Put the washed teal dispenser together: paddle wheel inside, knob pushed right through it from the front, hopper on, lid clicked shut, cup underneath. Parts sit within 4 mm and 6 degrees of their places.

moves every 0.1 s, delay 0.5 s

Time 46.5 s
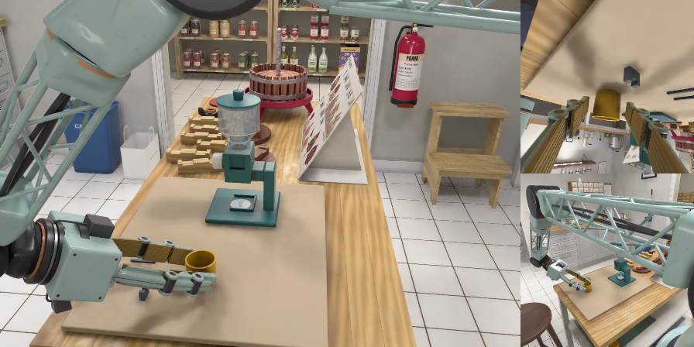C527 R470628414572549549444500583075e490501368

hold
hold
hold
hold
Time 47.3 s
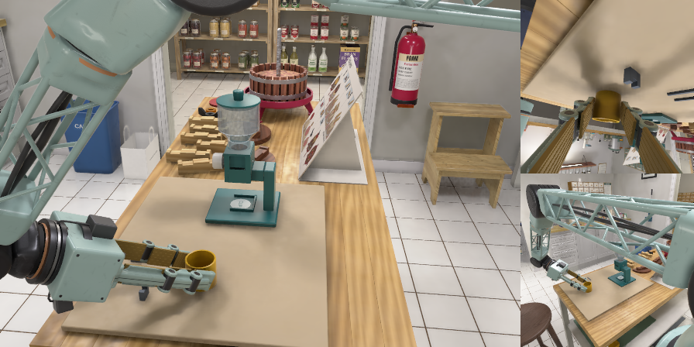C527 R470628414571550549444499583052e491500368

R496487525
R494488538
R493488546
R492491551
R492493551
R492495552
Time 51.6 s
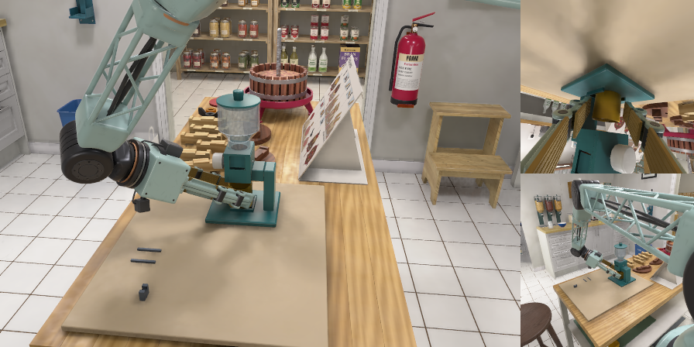C527 R485625478571550549444499583067e499495411

R469479480
R471471481
R478470486500500500525
R486477491
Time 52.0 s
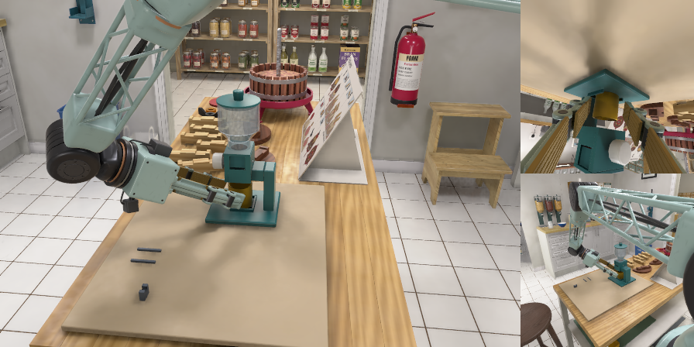C527 R478623473571550549444500583067e498498406

R494488496
R498495499501500499500
R500499500
hold
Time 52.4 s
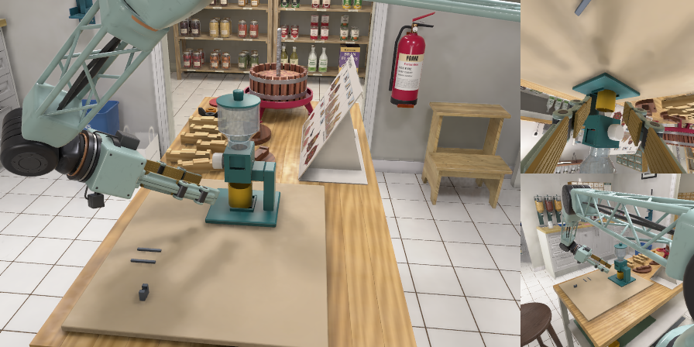C527 R465613465571551549444500583067e496498399

hold
hold
hold
hold
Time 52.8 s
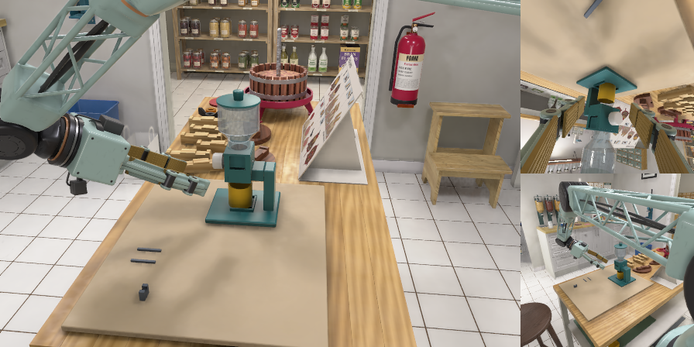C527 R462608463571550549444499583091e496497398

hold
hold
hold
hold
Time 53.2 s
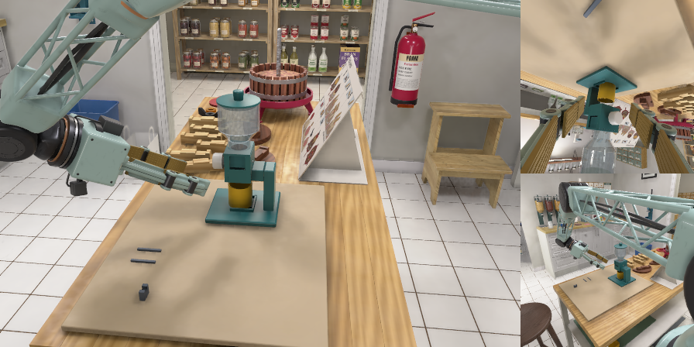C527 R462608463572550549444499583091e495498398

hold
hold
hold
hold
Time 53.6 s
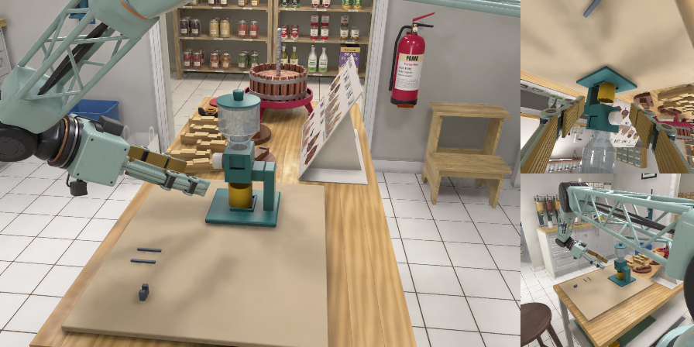C527 R462608463572550549444499583092e495498398

hold
hold
hold
hold
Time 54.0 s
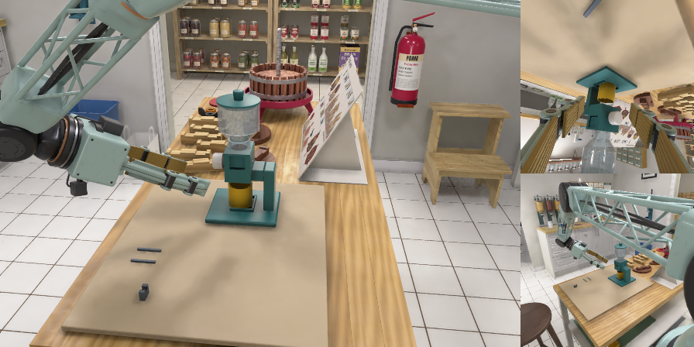C527 R462608463572550549444499583091e495498398

done
